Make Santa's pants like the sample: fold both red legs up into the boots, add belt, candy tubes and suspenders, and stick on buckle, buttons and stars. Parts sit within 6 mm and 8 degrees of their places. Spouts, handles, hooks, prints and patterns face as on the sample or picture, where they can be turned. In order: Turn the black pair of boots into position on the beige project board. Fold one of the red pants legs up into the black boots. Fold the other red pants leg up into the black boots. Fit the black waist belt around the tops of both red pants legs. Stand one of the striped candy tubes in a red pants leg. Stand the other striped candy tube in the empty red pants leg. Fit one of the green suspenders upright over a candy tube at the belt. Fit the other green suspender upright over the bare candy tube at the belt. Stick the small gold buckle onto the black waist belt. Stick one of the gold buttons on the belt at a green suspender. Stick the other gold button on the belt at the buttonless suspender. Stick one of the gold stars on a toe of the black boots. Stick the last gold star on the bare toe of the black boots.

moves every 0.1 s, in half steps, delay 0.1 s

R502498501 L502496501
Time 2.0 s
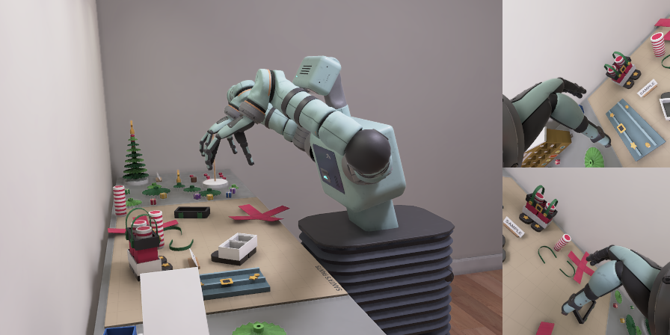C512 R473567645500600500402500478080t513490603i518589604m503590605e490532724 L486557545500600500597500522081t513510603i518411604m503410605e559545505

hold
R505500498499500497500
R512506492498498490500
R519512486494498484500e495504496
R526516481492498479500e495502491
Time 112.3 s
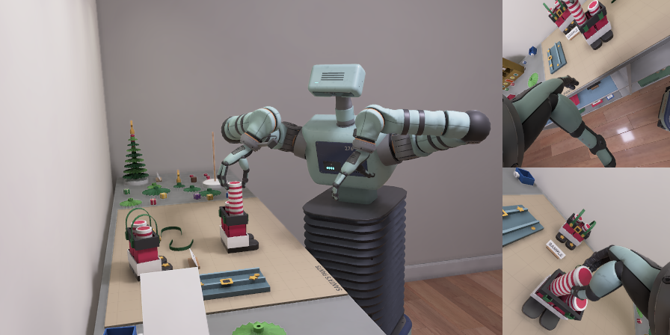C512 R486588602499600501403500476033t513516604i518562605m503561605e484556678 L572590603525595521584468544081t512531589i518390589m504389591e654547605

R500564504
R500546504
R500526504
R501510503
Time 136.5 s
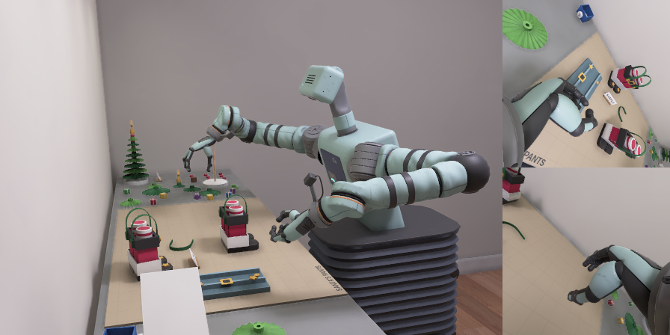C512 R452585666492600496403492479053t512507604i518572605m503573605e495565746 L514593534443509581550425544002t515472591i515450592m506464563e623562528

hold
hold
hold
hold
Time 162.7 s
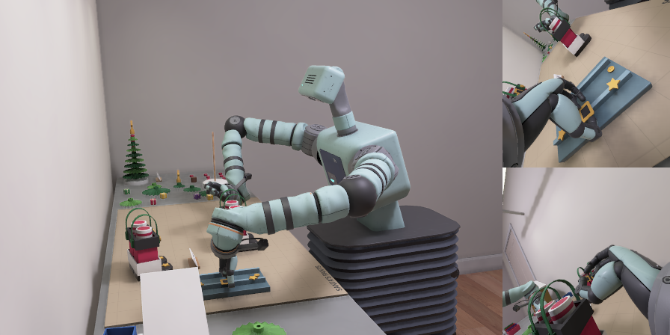C512 R472596627518498402410460485002t515529590i515551592m505537562e486557725 L483627533500600500522500403021t514484591i514437592m506464563e556572520

Li500505500
Li501505500
Lt501498500i501505500
Lt500502499i500501499
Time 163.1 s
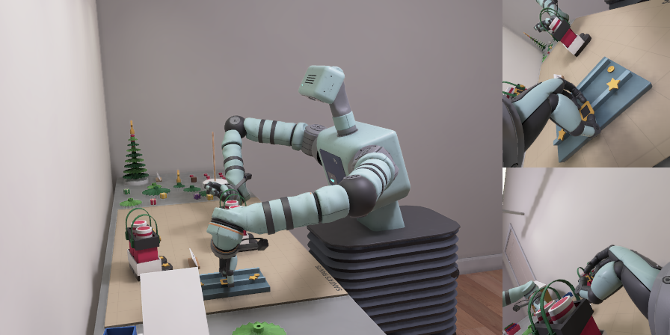C512 R472596627518498402410460485002t515529590i515551592m505537562e486557725 L483627533500600500522500403014t514480591i514443592m506464563e556572520

Lt500499499i500503498m500500499
Lm500500497
Lt500498499i500503499
Lt500498499i500504499m500500497
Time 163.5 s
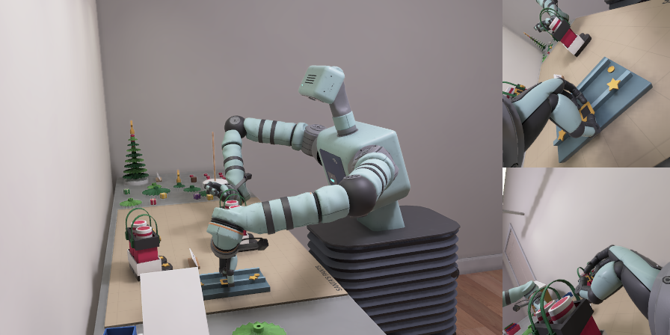C512 R472596627518498402410460485002t515529590i515551592m505537562e486557725 L483627533500600500522500403013t514480590i514444591m506463560e556572520

Lt500498499m500500497
L503492503i501504499
L503486503t500498499m500500497
L503478503i501505498
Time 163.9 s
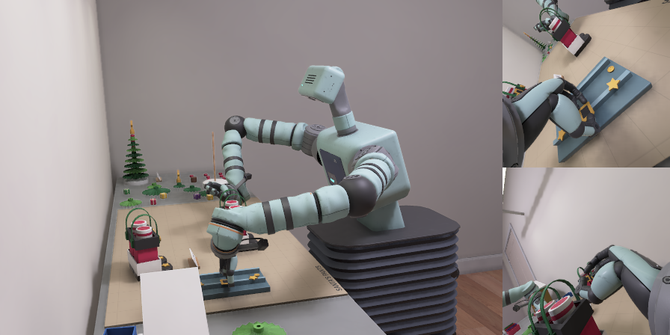C512 R472596627518498402409460485002t515529590i515551592m505537562e486557725 L483626533500600500522500403013t514480591i514444592m506463557e556571520

L503466503t500497499m500500498
L504454502t501497499i501505498m500499498
L501460503t500496499i500503499
L501480503t500499501i499497502m499500507
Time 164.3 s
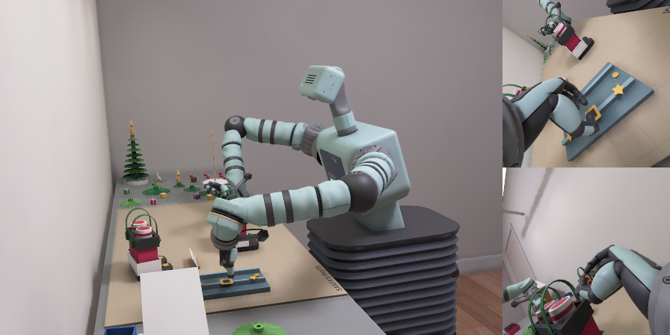C512 R472595627518498402410460485002t515529590i515551592m505537562e486557725 L483620533500600500523500403008t514477590i515449590m506463555e557568520

Li499498501
L502496501498498499500t500500501i499497502m500500505
Lm500500502
Lm500500501
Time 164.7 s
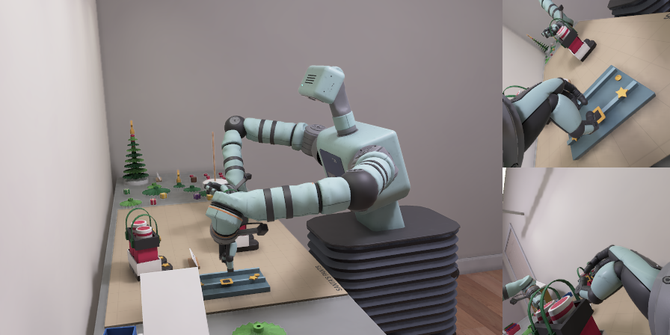C512 R472596627518498402409460485002t515529590i515551592m505537562e486557725 L483618533500600500523499403008t514475590i515447592m505463561e557568520

hold
L501492503t500504500i500496499
L501480503t499507500i499493499
L504472502t500506500
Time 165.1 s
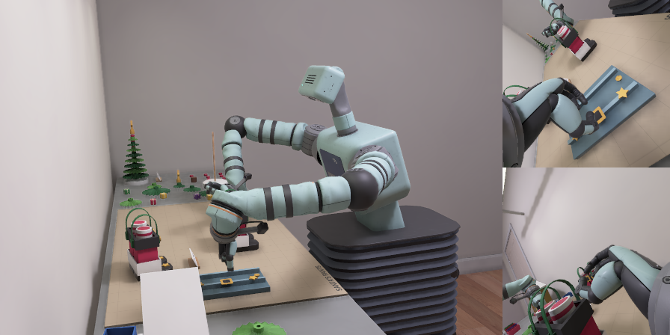C512 R472596627518498402409460485002t515529590i515551592m505537562e486557725 L482617533500600500523500403012t514478590i514443591m505463562e557567520

L504478502
L501490503
hold
hold
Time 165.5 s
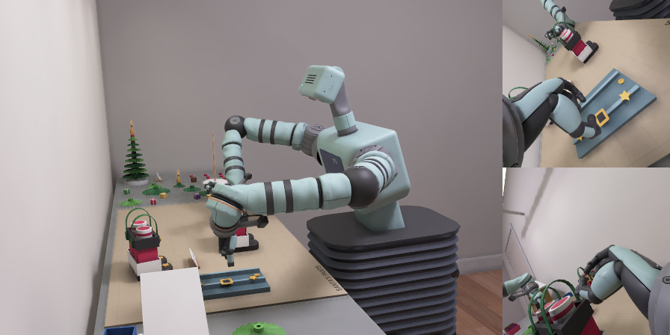C512 R472596627517498402410460485002t515529590i515551592m505537562e486557725 L483615533500600500523499403018t514482590i514439591m505463562e557567520

hold
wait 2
L495520502t499503500i499497500
L488542502500502500500
L491530501i500498500
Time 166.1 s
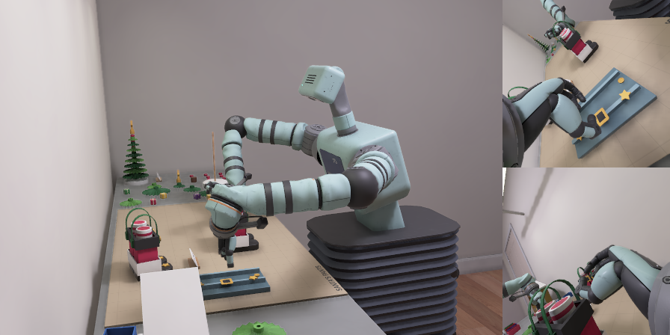C512 R472595627517498402410460485002t515529590i515551592m505537562e486557725 L482618533500600500523499403020t514483590i514438591m505463562e555569521

L497508501
hold
hold
hold
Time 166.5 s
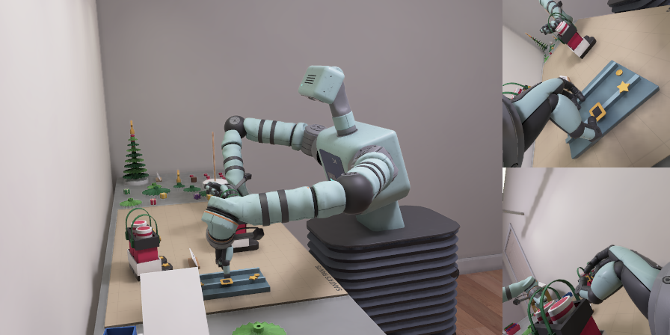C512 R472595627518498402410460485002t515529590i515551592m505537562e486557725 L481621532500600500522500403022t513484590i514437591m505463562e554570521

hold
L509508504
L515518506502500501500
L513518506
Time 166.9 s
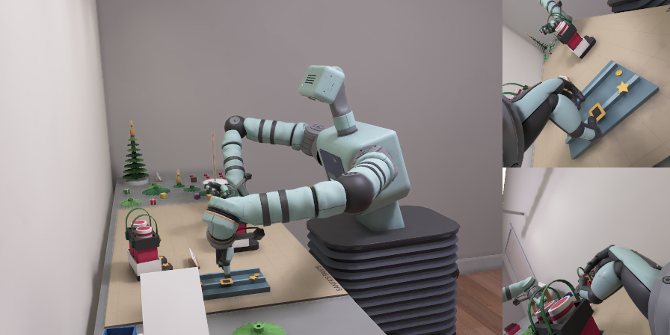C512 R472596627518498402409460485002t515529590i515551592m505537562e486557725 L482623533500600500522500403022t513484590i514437591m505463562e556571520

L507514503
L504512502
L501510503
L501504503
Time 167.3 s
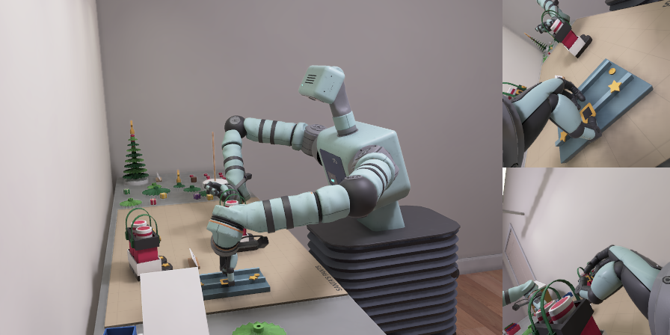C512 R472596627517498402409460485002t515529590i515551592m505537562e486557725 L483627533500600501522500403022t513484590i514437591m505463562e556572520

hold
hold
Lt501497500i500502500
Lt501495500i500505500
hold
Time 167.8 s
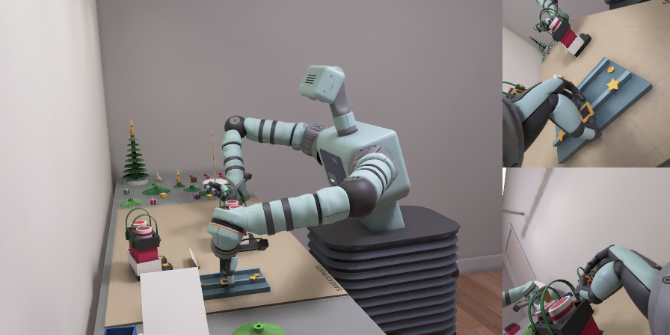C512 R472596627518498402410460485002t515529590i515551592m505537562e486557725 L483627533500600501522500403019t514482590i514438591m505463562e556573520

Li500505500
Lt500503500i501505500
Li501505500
Lt500499499i500502499
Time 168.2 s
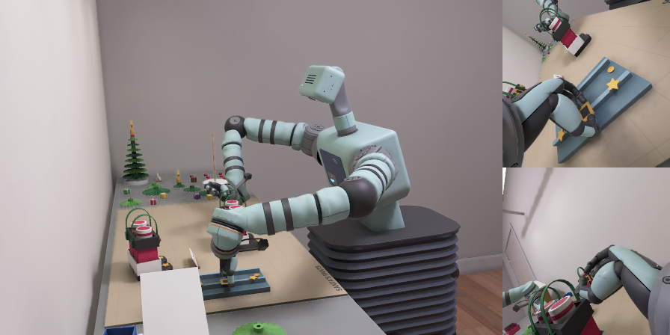C512 R472596627518498402410460485002t515529590i515551592m505537562e486557725 L483627533500600501522501403016t514483591i515444591m505463562e556573520

Lt500496499i500502499m500500498
Lm500500497
Lt500496499i500503499
Lt500495499i500504499m500500497
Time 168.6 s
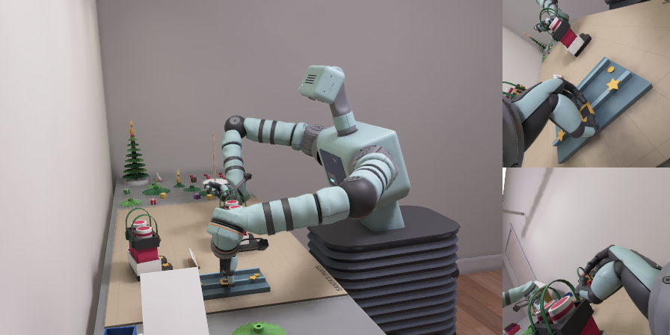C512 R472596627518498402410460485002t515529590i515551592m505537562e486557725 L483627533500600501522500403013t514480590i514444591m505463559e556573520

Li501506499
Lt500494498i501507498m500500497
L503492503t500493498i501507497
L503486503t501492497i502508496m500500497
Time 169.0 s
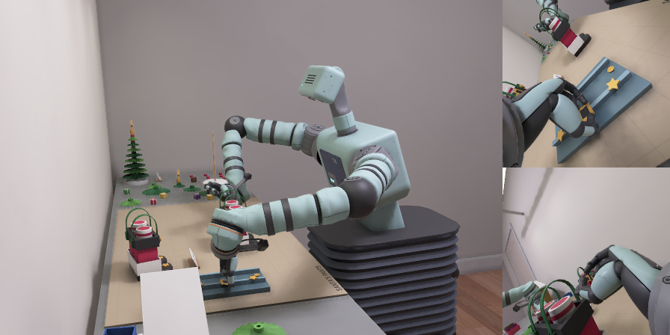C512 R472596627518498402409460485002t515529590i515551592m505537562e486557725 L483627533500600501522500403011t514479591i515446592m505463556e556573520

L501480503
L502472501
L504460502i501507497m500499498
L503448503t500496499i500506497
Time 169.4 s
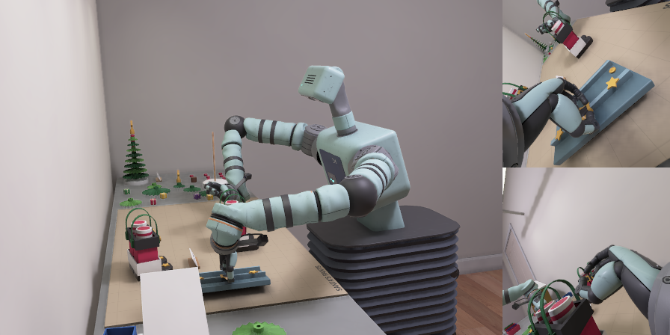C512 R472596627518498402409460485002t515529590i515551592m505537562e486557725 L483623533500600500523500403009t515476590i515447592m505463554e557571520

L503462503499500502500t500497499
L501482503t500498499i501506496
Lt500498499i501505497m500500501
Lt500498499i501504498m500500502
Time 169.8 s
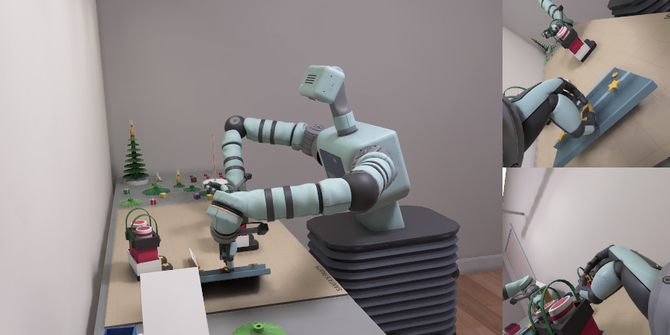C512 R472596627518498402409460485002t515529590i515551592m505537562e486557725 L483618533500600500523500403011t515478592i515446592m505462553e557569520

Li500503498m500501503
Lt499498498i500502499m500501503
Lt500498498m500501503
Lm500500503
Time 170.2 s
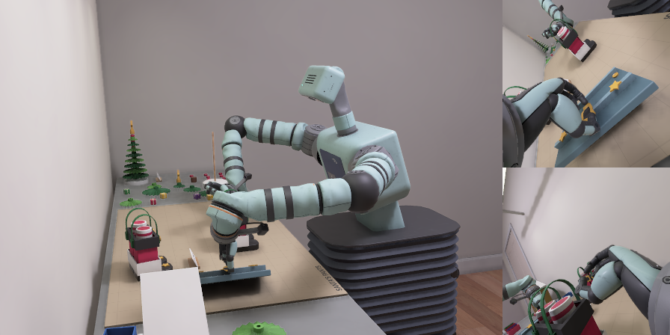C512 R472596627518498402410460485002t515529590i515551592m505537562e486557725 L483618533500600500523500403011t515478592i515446592m505463557e557569520

Lt500497498i501503499
L503496503
L503502497t500496498i501504498m500500499
L507508490
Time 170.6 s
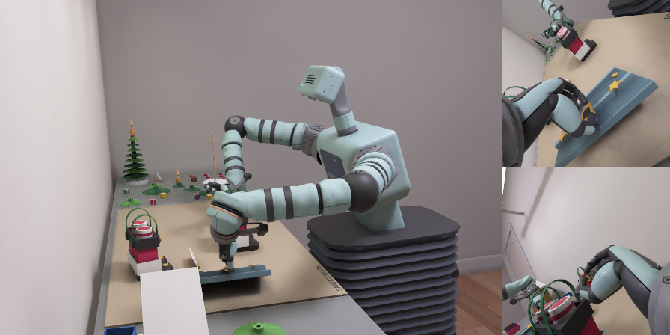C512 R472596627518498402409460485002t515529590i515551592m505537562e486557725 L483619532500600500522500403011t515478592i515446593m505463559e557569520

L506510487
L505510489
L504514491t500499500i499497501m500500505
L504514491
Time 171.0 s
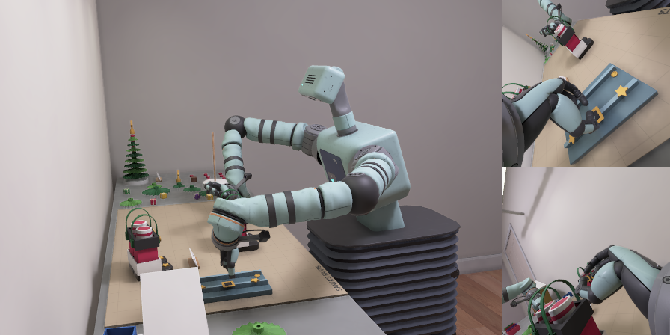C512 R472595627517498402410460485002t515529590i515551592m505537562e486557725 L483622529499600500522501403006t515475590i515449591m505464558e557571520

L504510491i499497501e492520503
L505508493e495520502
L504508495
L503508497
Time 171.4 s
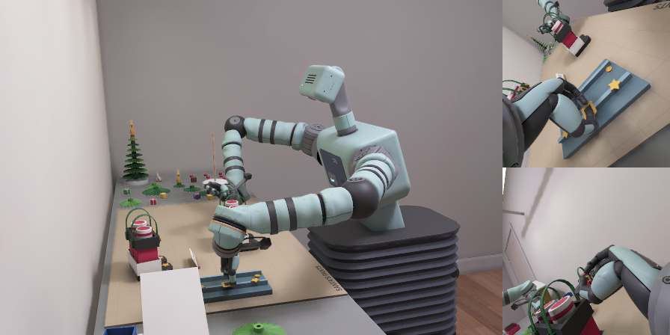C512 R472596627517498402409460485002t515529590i515551592m505537562e486557725 L484625527499600500522500403007t515475590i515446592m505463562e557574520

L503506497
L503506497
hold
hold
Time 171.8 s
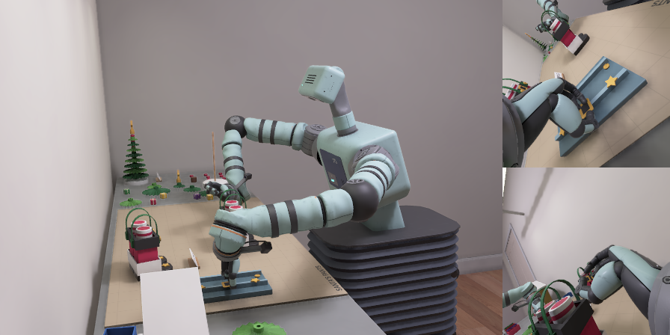C512 R472595627517498402410460485002t515529590i515551592m505537562e486557725 L484626527499600500523501403007t515475590i515446591m505463562e557574520

hold
Lt499507501i499494501
Lt499510500i499488501
Li498486501
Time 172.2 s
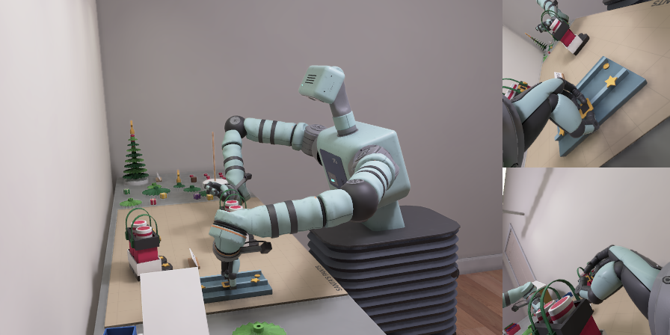C512 R472596627518498402410460485002t515529590i515551592m505537562e486557725 L484627526499600500523501403017t514482591i514441590m505463562e557575520

Li498487502
Li499491501
Li500497500
L503492503i500503500
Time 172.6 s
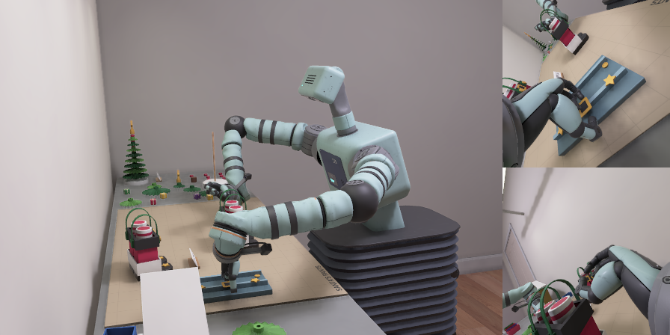C512 R472596627518498402409460485002t515529590i515551592m505537562e486557725 L484627526500600500523500403025t514485590i513430592m505463562e557575520

L503486503i501506500
L500472504
L500456504
L503458503
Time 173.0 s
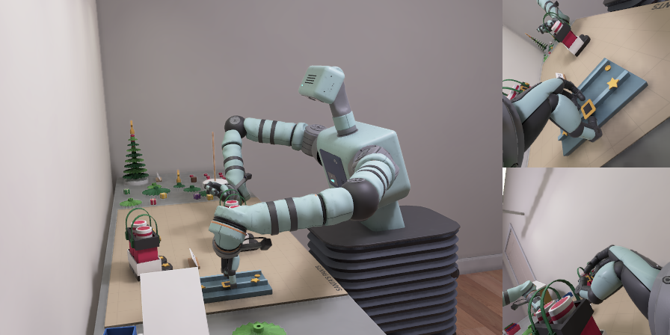C512 R472595627518498402410460485002t515529590i515551592m505537562e486557725 L484621527499600500522500403023t514485590i514436592m505463562e557572520

L503476503
hold
hold
L502496501
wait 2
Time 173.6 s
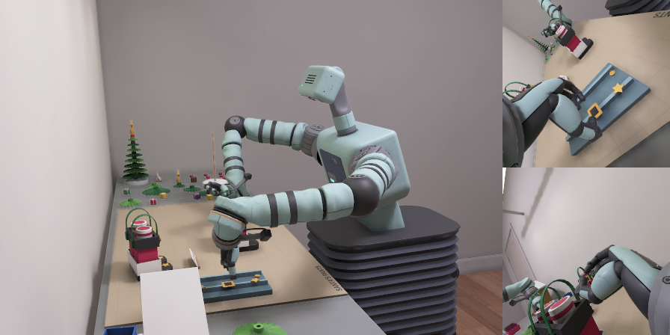C512 R472596627518498402410460485002t515529590i515551592m505537562e486557725 L484619527500600500522500403023t514485590i514436592m505463562e557571520

hold
R501458503 L501452503
R501420503 L506414507
R503404503e523430517 L526422526
R503412503e522438514 L545456548
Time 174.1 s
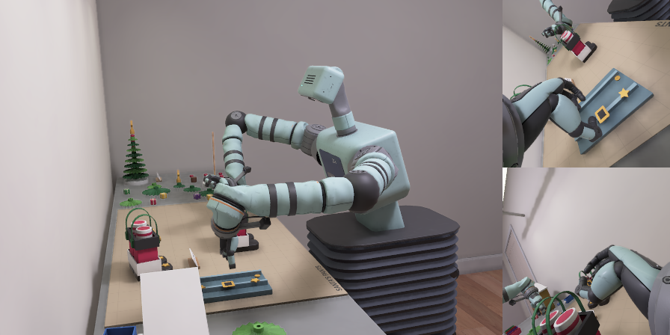C512 R472585627517498402409460485002t515529590i515551592m505537562e489547728 L485608528499600500523500403023t514485590i514436592m505463562e560566519

R504444502 L555496559
R502482501 L553526560
L532524538
L512508514
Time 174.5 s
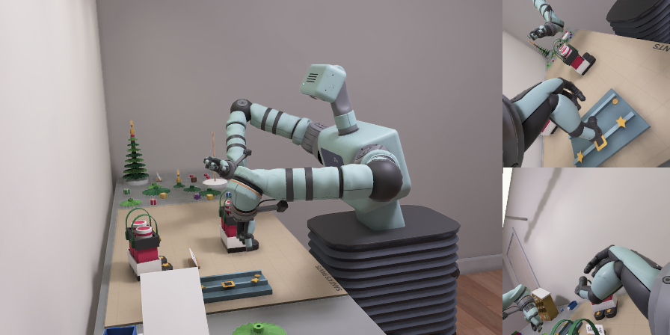C512 R472576627518498402410460485002t515529590i515551592m505537562e491543729 L496609539499600500523500403023t514485590i514436592m505463562e571562517

R501496503
L503496503
hold
hold
